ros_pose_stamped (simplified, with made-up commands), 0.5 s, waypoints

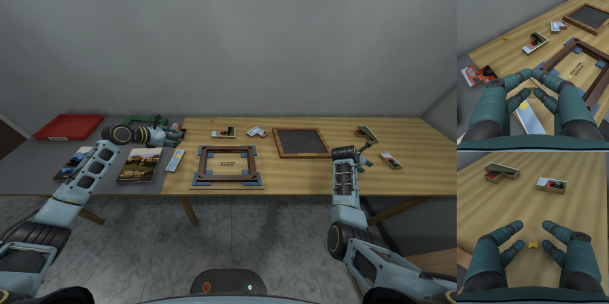R 571 -589 47, 34 -75 -56, -91 -42 0, 28, tips 19 -22 131, 19 22 131, -19 23 131, -19 -23 131. L 613 215 152, 58 -57 -58, -70 -71 0, 0, tips 19 5 130, 19 -8 130, -19 -11 131, -19 9 131. Base. Head 0 48. Camera 133 0 592, 67 0 -74, 0 -100 0
right_pose: {position: {x: 0.5708, y: -0.5894, z: 0.0474}, orientation: {x: 0.743, y: -0.477, z: 0.395, w: 0.255}}
right_gripper: {position: 0.0282}
right_thumb: {thumb_x: 0.0186, thumb_y: -0.0222, thumb_z: 0.1315}
right_index: {index_x: 0.0186, index_y: 0.0222, index_z: 0.1307}
right_middle: {middle_x: -0.0186, middle_y: 0.0227, middle_z: 0.1306}
right_ring: {ring_x: -0.0186, ring_y: -0.0225, ring_z: 0.1313}
left_pose: {position: {x: 0.6133, y: 0.2148, z: 0.1521}, orientation: {x: 0.822, y: -0.336, z: 0.426, w: 0.171}}
left_gripper: {position: 0.0000}
left_thumb: {thumb_x: 0.0186, thumb_y: 0.0047, thumb_z: 0.1302}
left_index: {index_x: 0.0186, index_y: -0.0084, index_z: 0.1303}
left_middle: {middle_x: -0.0186, middle_y: -0.0113, middle_z: 0.1308}
left_ring: {ring_x: -0.0186, ring_y: 0.0091, ring_z: 0.1311}
base: {forward: 0.0000, left: 0.0000, turn_left: 0.000}
head: {pan: 0.001, tilt: 0.836}

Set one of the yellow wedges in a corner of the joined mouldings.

right_pose: {position: {x: 0.5719, y: -0.5916, z: 0.0325}, orientation: {x: 0.743, y: -0.477, z: 0.395, w: 0.254}}
right_gripper: {position: 0.0231}
right_thumb: {thumb_x: 0.0186, thumb_y: -0.0162, thumb_z: 0.1315}
right_index: {index_x: 0.0186, index_y: 0.0182, index_z: 0.1317}
right_middle: {middle_x: -0.0186, middle_y: 0.0188, middle_z: 0.1316}
right_ring: {ring_x: -0.0186, ring_y: -0.0165, ring_z: 0.1313}
left_pose: {position: {x: 0.6132, y: 0.2143, z: 0.1522}, orientation: {x: 0.822, y: -0.336, z: 0.426, w: 0.172}}
left_thumb: {thumb_x: 0.0186, thumb_y: 0.0034, thumb_z: 0.1296}
left_index: {index_x: 0.0186, index_y: -0.0056, index_z: 0.1285}
left_middle: {middle_x: -0.0186, middle_y: -0.0062, middle_z: 0.1290}
left_ring: {ring_x: -0.0186, ring_y: 0.0040, ring_z: 0.1292}
base: {forward: -0.0003, left: 0.0006, turn_left: 0.000}
head: {pan: 0.004, tilt: 0.837}
